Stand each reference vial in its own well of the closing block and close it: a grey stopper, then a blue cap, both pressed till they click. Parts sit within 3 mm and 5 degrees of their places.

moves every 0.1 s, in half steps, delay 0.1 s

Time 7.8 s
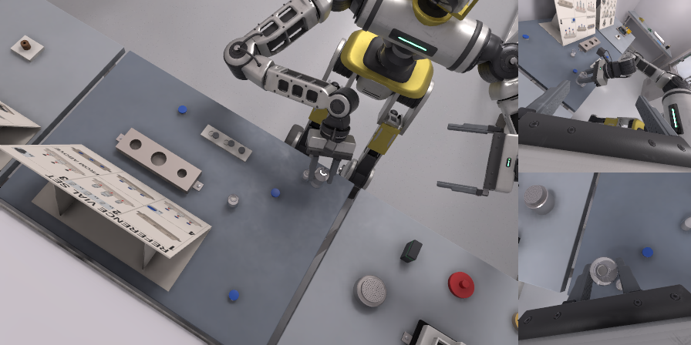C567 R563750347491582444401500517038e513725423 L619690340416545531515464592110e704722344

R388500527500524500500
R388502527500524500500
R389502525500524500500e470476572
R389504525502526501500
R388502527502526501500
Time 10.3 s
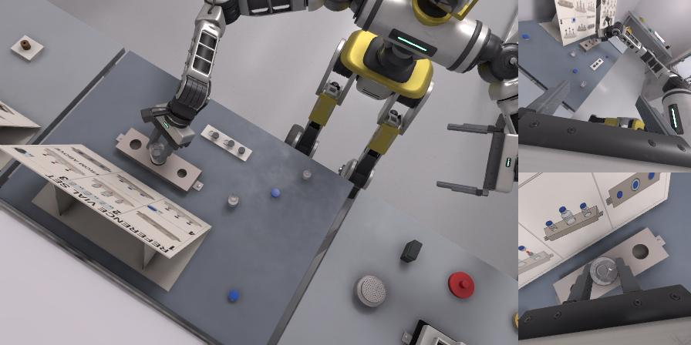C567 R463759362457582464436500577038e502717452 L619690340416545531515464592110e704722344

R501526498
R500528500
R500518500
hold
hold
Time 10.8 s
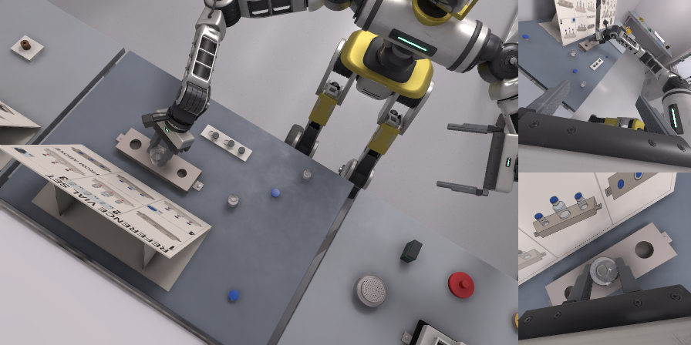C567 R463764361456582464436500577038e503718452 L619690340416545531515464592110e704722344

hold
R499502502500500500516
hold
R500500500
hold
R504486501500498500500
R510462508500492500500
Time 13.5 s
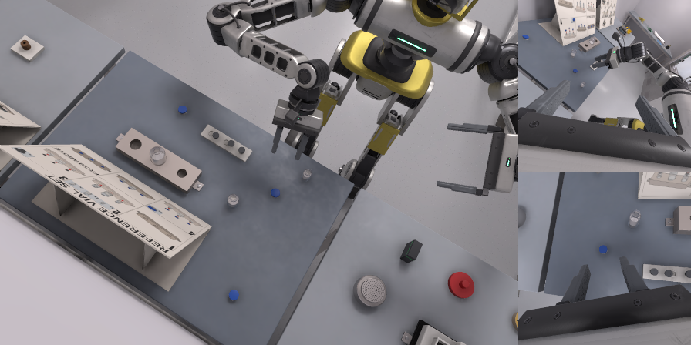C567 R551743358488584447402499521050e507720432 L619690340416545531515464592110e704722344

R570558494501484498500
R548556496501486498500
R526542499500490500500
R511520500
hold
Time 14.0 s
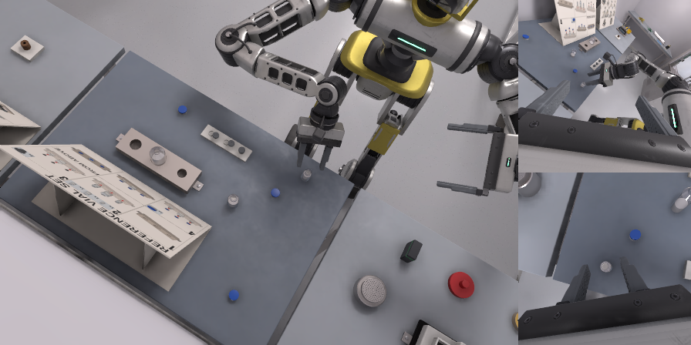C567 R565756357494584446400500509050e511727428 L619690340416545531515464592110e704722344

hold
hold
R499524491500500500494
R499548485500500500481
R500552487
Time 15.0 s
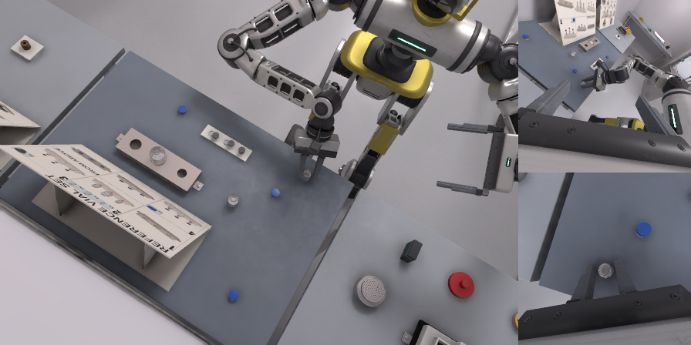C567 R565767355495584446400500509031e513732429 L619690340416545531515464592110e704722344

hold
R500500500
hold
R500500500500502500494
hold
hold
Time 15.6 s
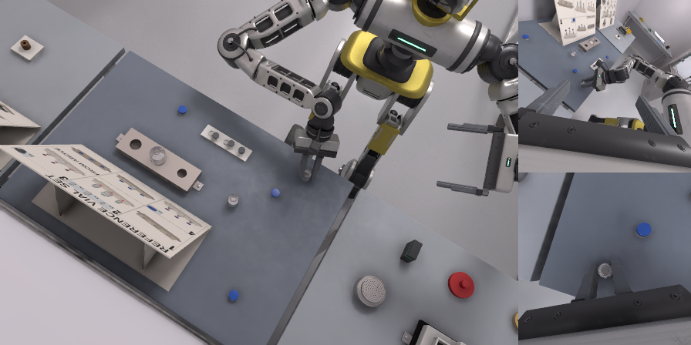C567 R565767355495584446400500509023e513732429 L619690340416545531515464592110e704722344

R485476501500506500492e493482502
R466456500500512500500e485470505
R434458501500518500500e476468525
R403472503500524500500e468472548
R386482503500526500500
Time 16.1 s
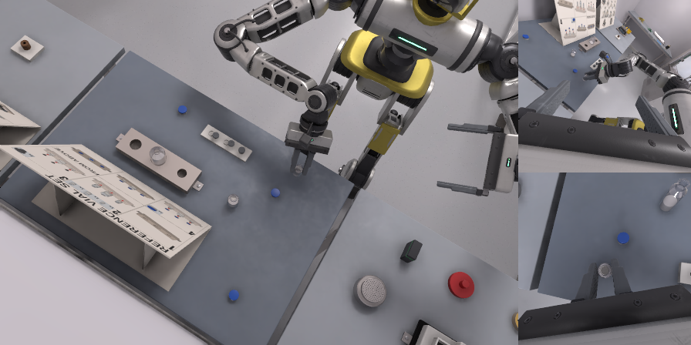C567 R551759355488584447403500522022e508725435 L619690340416545531515464592110e704722344

R386486503500524500500
R386488503500524500500
R386490503500526500500
R386492503500526500500
R386492503500524500500
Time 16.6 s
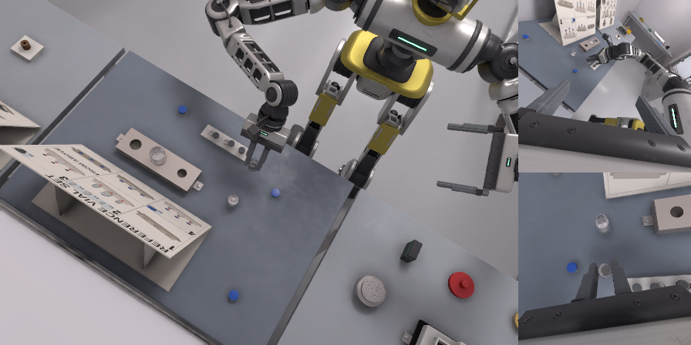C567 R520756356476584451411500545022e503719448 L619690340416545531515464592110e704722344

R386492503499524502500
R386492503499526502500
R386498503499526502500
R392504503500524500500e497488503
R427508503500516500500
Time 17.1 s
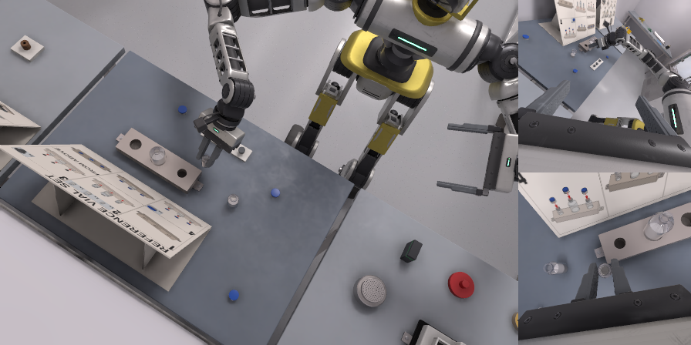C567 R489755357465584458423500564022e502716452 L619690340416545531515464592110e704722344

R463512502499508502500
R487510500499504502500
hold
hold
R502500501
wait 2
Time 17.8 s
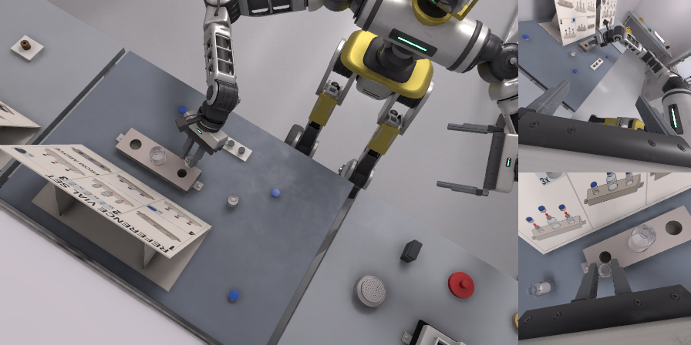C567 R484757357463584460426500567022e502716451 L619690340416545531515464592110e704722344

R483504481
R470508466
R476512472
R488512485
R495512496
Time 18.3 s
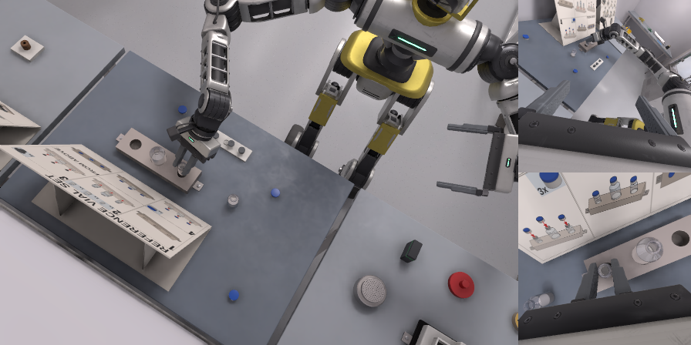C567 R480759352463584460426500567022e503718446 L619690340416545531515464592110e704722344

R498516499
R500524500
R500530500
R500520500
R500506500
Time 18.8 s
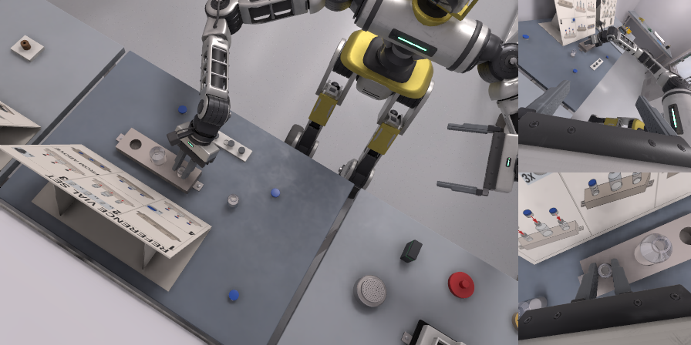C567 R479765352463584460426500567022e504720446 L619690340416545531515464592110e704722344

hold
hold
R500500500500500500515
hold
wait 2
R509490503500498500500
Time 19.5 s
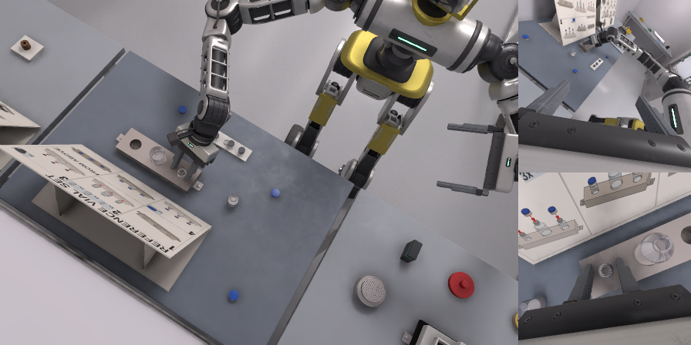C567 R479765352463584460426500567037e504720446 L619690340416545531515464592110e704722344

R522472510500494500500
R542458502497488501500
R563456480497484501500
R576462462497484501519
R584470452497484503500
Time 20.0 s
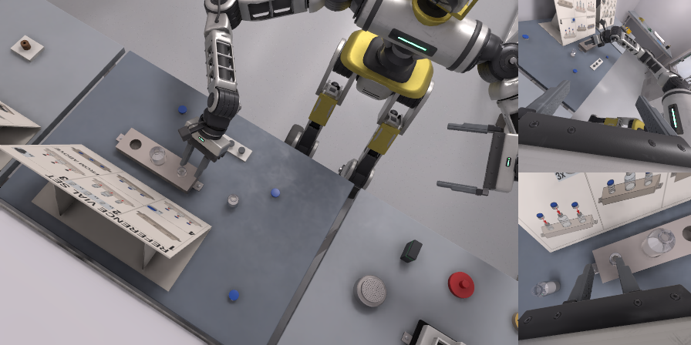C567 R490756350467583455420500560037e503718445 L619690340416545531515464592110e704722344

R584478450497482503500
R585484448497482501500
R574494455497484501500
R557508465497486501500
R535514479497490501500
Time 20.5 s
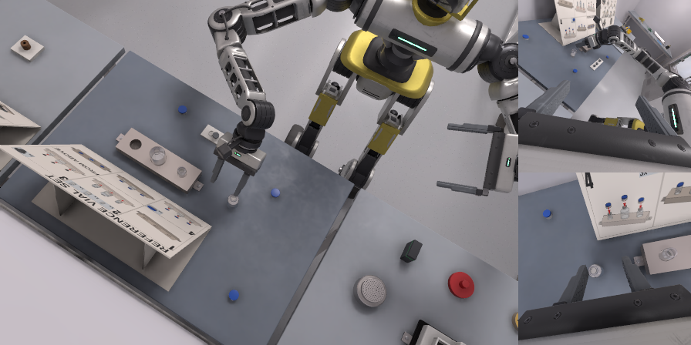C567 R512752337472581448412500547056e507720433 L619690340416545531515464592110e704722344

R514510490
hold
hold
hold
R496524494500500500494
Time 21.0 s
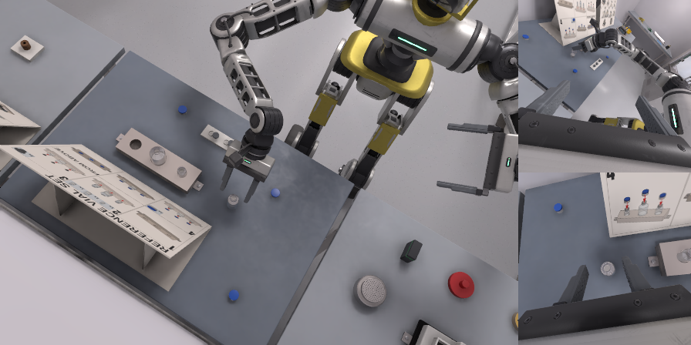C567 R515753335474580446410500544056e508721432 L619690340416545531515464592110e704722344

R493548489
R496552492
R501542498500500500486e504510501
R500528500e501504503
R499516502
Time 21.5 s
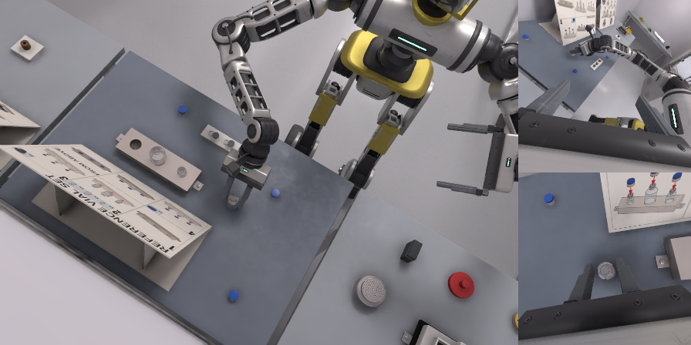C567 R514765333474580446410500544036e509725432 L619690340416545531515464592110e704722344

R499508502
R500502500
hold
R500500500500500500488
hold
hold
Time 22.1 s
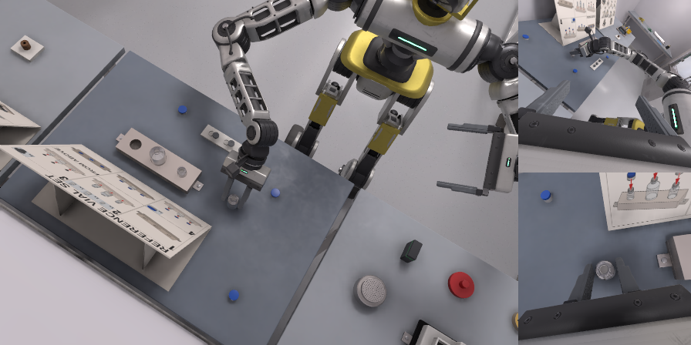C567 R514766334474580446410500544029e509725432 L619690340416545531515464592110e704722344

hold
hold
R500500500500500500494
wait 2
R492476505500504500492
R482452515500506500500
R464444536500508500500
R446450555500510500500
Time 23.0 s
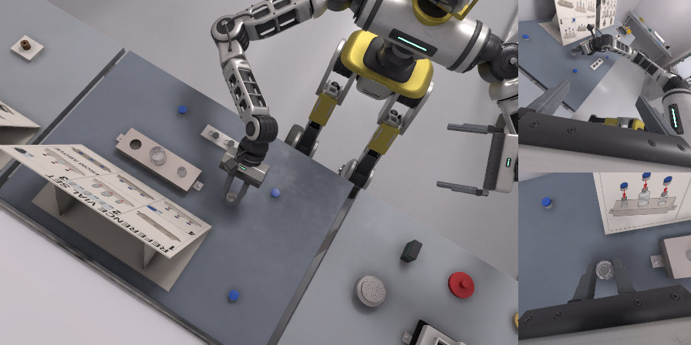C567 R511759336472580447411500546028e507722436 L619690340416545531515464592110e704722344

R432462565501510498500
R429474568501510498500
R426482569500510500500
R426484569500510500500
R425488571502510501500
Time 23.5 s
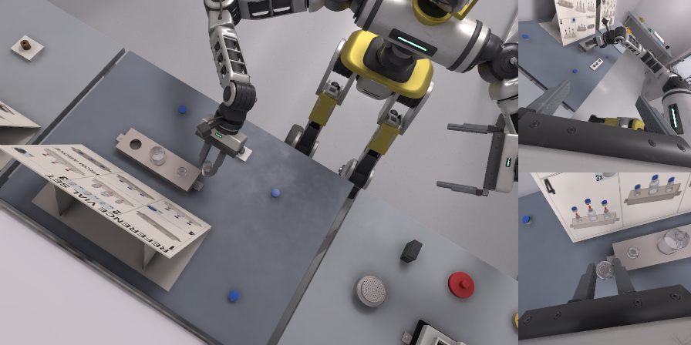C567 R492750354467580450417500555028e502715455 L619690340416545531515464592110e704722344

R425490571502512501500
R425490571500512500500
R425494571500510500500
R425502571500510500500
R426512564500512500500
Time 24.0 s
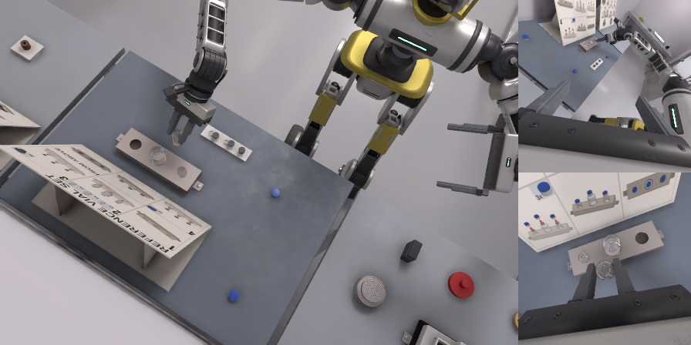C567 R472748374463580454422500563028e502707472 L619690340416545531515464592110e704722344

R421526535500512500500
R422538504500510500500
R445532487502506501500
R472518483501504503500
R491504488
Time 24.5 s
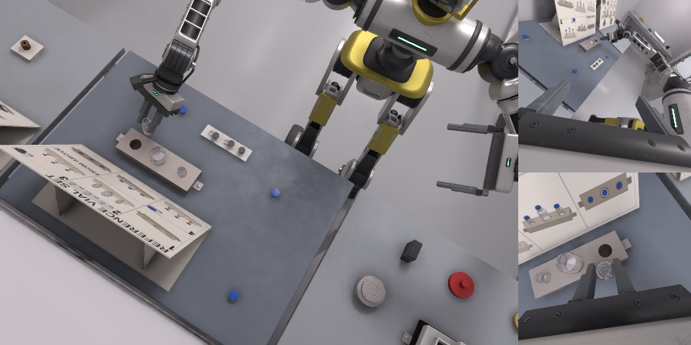C567 R454755379459581458428500569028e502710469 L619690340416545531515464592110e704722344

hold
hold
R478504477e498508471
R460508458e496514445
R469512463
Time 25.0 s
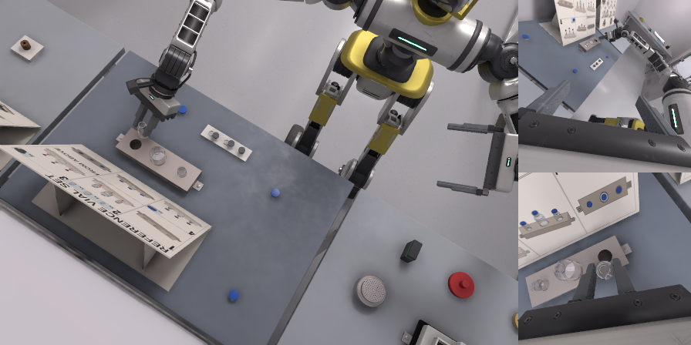C567 R450756375458580458428500570028e501712463 L619690340416545531515464592110e704722344

R485512484
R495514496
R498518499
R500526500
R500528500
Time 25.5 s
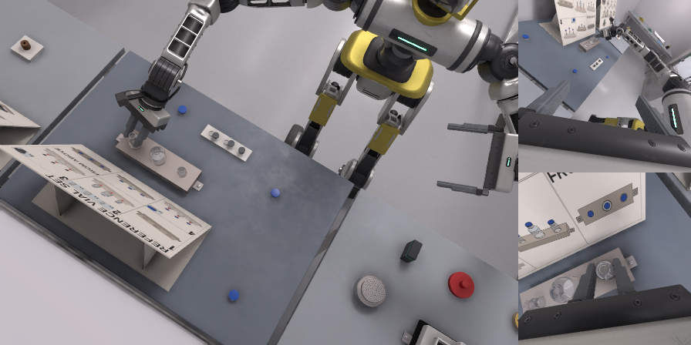C567 R447760371458580458428500570028e502714459 L619690340416545531515464592110e704722344

R500518500
R500506500
hold
hold
R500500500500500500516
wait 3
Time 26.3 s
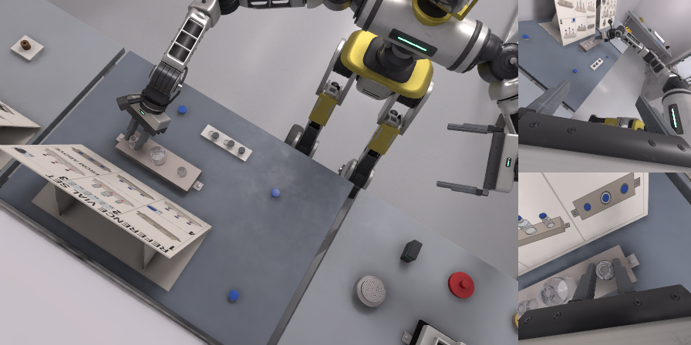C567 R447764371458580458428500570028e502715459 L619690340416545531515464592110e704722344

hold
hold
R508490507500504500500
R521470518501508498500
R542454526501514498500
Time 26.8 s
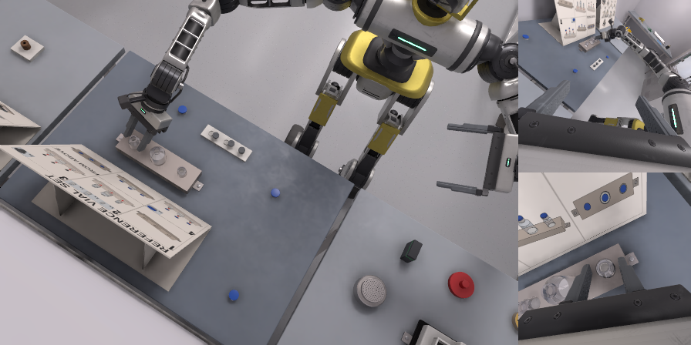C567 R449761373457581459431500572044e502713462 L619690340416545531515464592110e704722344

R567450526501518498500
R589464519501520498495
R603486510501522496500
R609504504501522496500
R610510502501522496500
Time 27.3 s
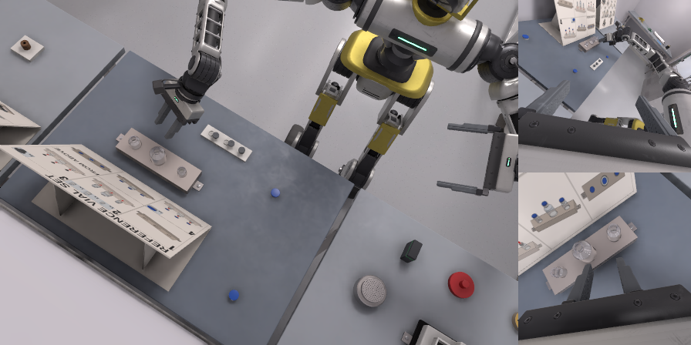C567 R473753377452582468445501584039e502710467 L619690340416545531515464592110e704722344

R608510501503522497500
R608512501503522497500
R611514500501522496500
R610518502501522496500
R596524501503520497500e511532436
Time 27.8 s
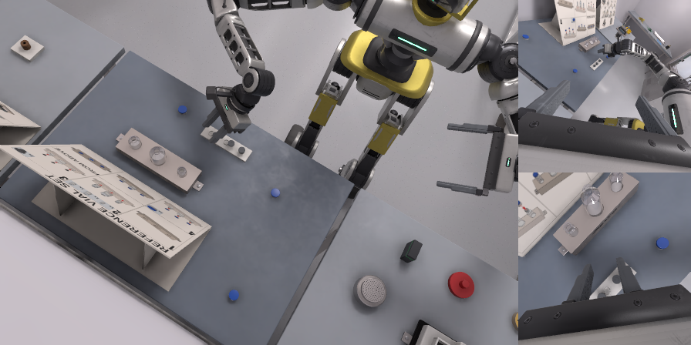C567 R503757378448583479464501593039e502718455 L619690340416545531515464592110e704722344

R570534500503518499500
R542528501501512498500
R519516501
hold
hold
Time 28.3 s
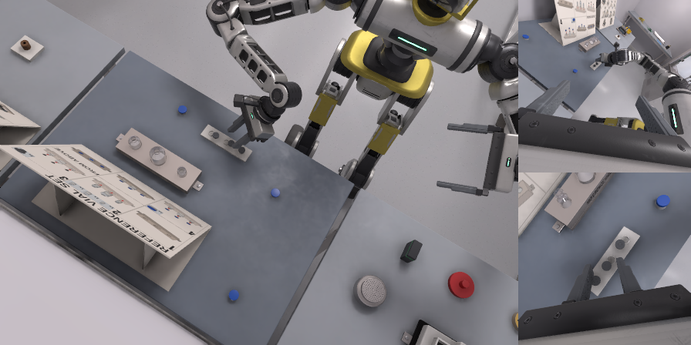C567 R513762378448584485472500596039e504723447 L619690340416545531515464592110e704722344

hold
R491514497500488500494
R484530496500480500487
R488532498500486500500
R496526499500494500500
R500516500
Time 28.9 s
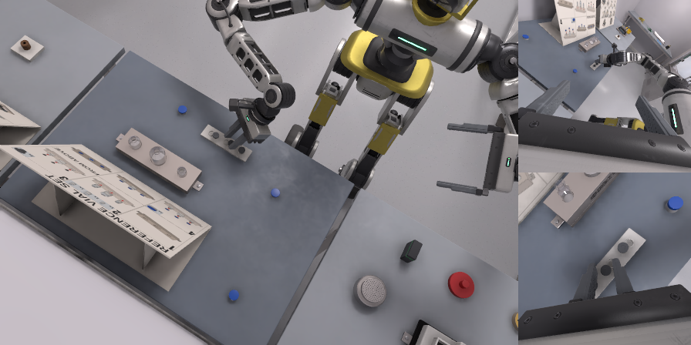C567 R511767377450584480463500593026e504723452 L619690340416545531515464592110e704722344

hold
hold
R500500500500500500494
hold
hold
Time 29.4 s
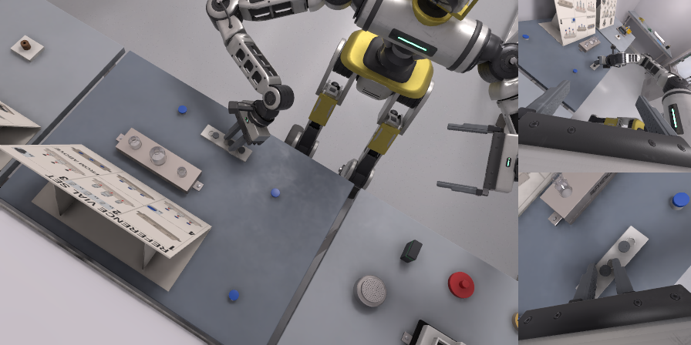C567 R511769377450584480463500593020e504723452 L619690340416545531515464592110e704722344

hold
R500500500500500500494
hold
hold
hold
R494476494500492500496
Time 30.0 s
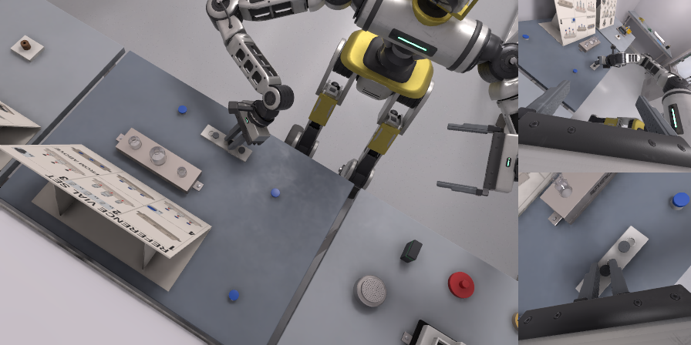C567 R511769377450584480463500593017e504723452 L619690340416545531515464592110e704722344

R484454486500484500500
R462450471500476500500
R441456457500472500500
R432462448500470500500
R428468446500470500500
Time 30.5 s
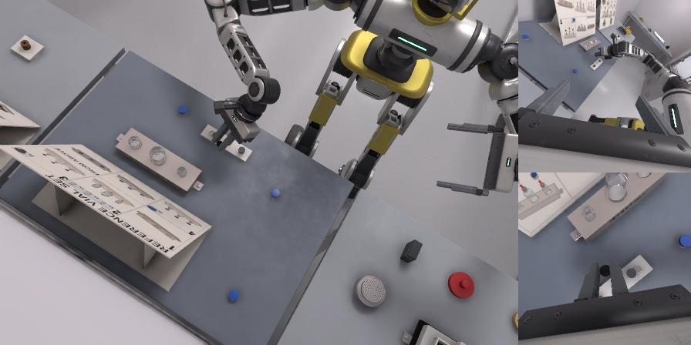C567 R499757368455584470443500582017e502717454 L619690340416545531515464592110e704722344

R426474446498468499500
R430480447497470501500
R450494463499480502500
R475506480499488502500
R492506493
